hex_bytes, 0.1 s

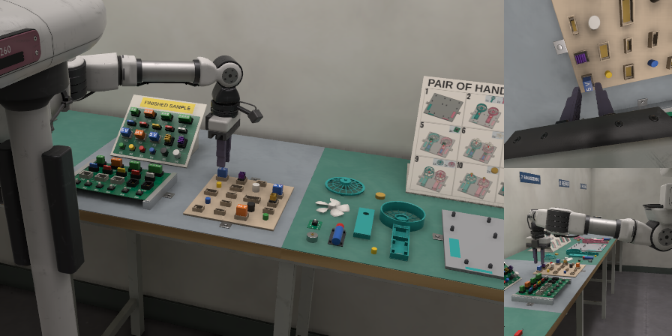R -45 566 1286, -1 100 0, -27 -1 -96, 25. Camera 1427, 2 41 91, 100 -5 0

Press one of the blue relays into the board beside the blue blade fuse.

7FF7FA805800800800C65
